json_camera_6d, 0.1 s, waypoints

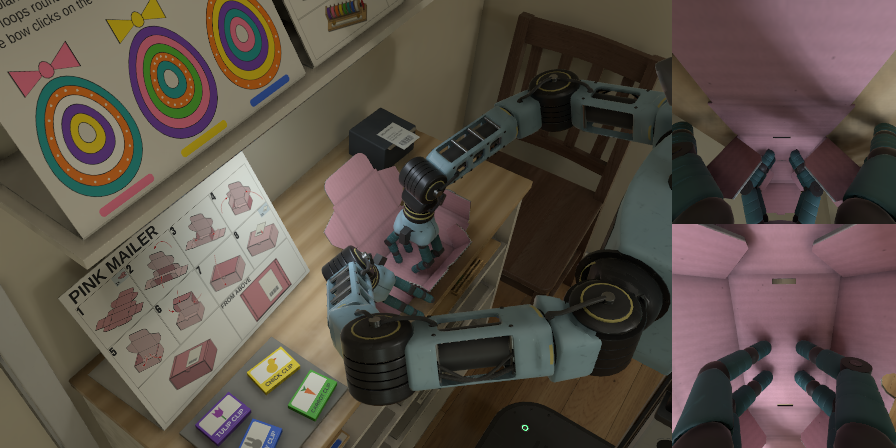R 158 70 1371, 0 67 74, 79 46 -42, 24, tips 18 -20 130, 19 20 129, -19 19 129, -19 -21 130. L 102 122 1326, 37 19 91, -79 -44 42, 112, tips 19 91 116, 19 -92 115, -19 -92 115, -19 91 115. Base. Camera 1066, -1 -68 -73
{"right": {"position": [0.158, 0.070, 1.371], "rotation": [0.617, -0.581, 0.531, 0.787, 0.455, -0.416], "gripper": 0.024, "thumb": [0.018, -0.020, 0.130], "index": [0.019, 0.020, 0.129], "middle": [-0.019, 0.019, 0.129], "ring": [-0.019, -0.021, 0.130]}, "left": {"position": [0.102, 0.122, 1.326], "rotation": [-0.479, 0.878, 0.013, -0.794, -0.439, 0.420], "gripper": 0.112, "thumb": [0.019, 0.091, 0.116], "index": [0.019, -0.092, 0.115], "middle": [-0.019, -0.092, 0.115], "ring": [-0.019, 0.091, 0.115]}, "base": [0.000, 0.000, 0.000]}

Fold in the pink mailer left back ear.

{"right": {"position": [0.157, 0.072, 1.376], "rotation": [0.619, -0.580, 0.530, 0.786, 0.453, -0.421], "gripper": 0.000, "thumb": [0.018, -0.006, 0.125], "index": [0.019, -0.004, 0.120], "middle": [-0.019, -0.004, 0.121], "ring": [-0.019, 0.004, 0.120]}, "left": {"position": [0.101, 0.119, 1.325], "rotation": [-0.460, 0.886, 0.053, -0.793, -0.438, 0.423], "gripper": 0.112, "thumb": [0.019, 0.082, 0.121], "index": [0.019, -0.080, 0.122], "middle": [-0.019, -0.081, 0.122], "ring": [-0.019, 0.085, 0.119]}, "base": [0.000, 0.000, 0.000]}
